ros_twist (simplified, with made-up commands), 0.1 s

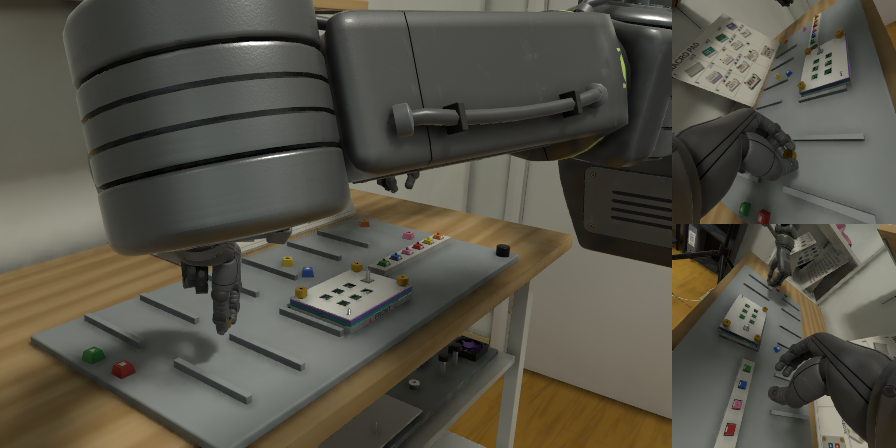R 442 -128 139, 0 0 -100, 35 94 0, 21, tips 12 22 105, 20 56 105, 5 56 105, -8 34 56, -18 33 50. L 417 261 63, 0 1 -100, -64 77 0, 8, tips 13 -28 105, 20 -48 105, 5 -47 105, -8 -35 48, -18 -34 43. Base. Camera -41 673 361, 58 -76 -30, -79 -61 3

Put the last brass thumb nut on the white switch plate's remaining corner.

right_twist: {linear: {x: 0.000, y: 0.000, z: 0.000}, angular: {x: 0.00, y: 0.00, z: 0.00}}
right_gripper: {position: 0.021}
right_thumb: {thumb_x: 0.000, thumb_y: 0.000, thumb_z: 0.000}
right_index: {index_x: 0.000, index_y: 0.000, index_z: 0.000}
right_middle: {middle_x: 0.000, middle_y: 0.000, middle_z: 0.000}
right_ring: {ring_x: 0.000, ring_y: 0.000, ring_z: 0.000}
right_little: {little_x: 0.000, little_y: 0.000, little_z: 0.000}
left_twist: {linear: {x: -0.089, y: -0.199, z: 0.007}, angular: {x: 0.00, y: 0.00, z: -1.14}}
left_gripper: {position: 0.000}
left_thumb: {thumb_x: 0.000, thumb_y: 0.000, thumb_z: 0.000}
left_index: {index_x: 0.000, index_y: 0.000, index_z: 0.000}
left_middle: {middle_x: 0.000, middle_y: 0.000, middle_z: 0.000}
left_ring: {ring_x: 0.000, ring_y: 0.000, ring_z: 0.000}
left_little: {little_x: 0.000, little_y: 0.000, little_z: 0.000}
cmd_vel: {linear: {x: 0.000, y: 0.000}, angular: {z: 0.00}}
